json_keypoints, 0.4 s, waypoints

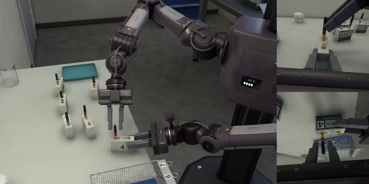R 447 -384 98, 59 34 -73, -50 87 0, 22. L 431 -335 39, 49 -85 -21, -87 -50 0, 25. Camera 1002 8 692, -73 -40 -56, -49 87 1
{"right": {"points": [375.3, -424.8, 185.4, 457.1, -402.3, 97.9, 436.0, -365.6, 97.9]}, "left": {"points": [372.2, -233.0, 64.3, 411.5, -345.8, 39.1, 450.2, -323.5, 39.1]}}

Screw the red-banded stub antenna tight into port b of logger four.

{"right": {"points": [398.0, -411.5, 219.7, 466.5, -394.5, 120.4, 434.6, -368.0, 111.9]}, "left": {"points": [372.1, -232.8, 64.5, 421.4, -339.8, 39.5, 440.0, -329.1, 39.5]}}
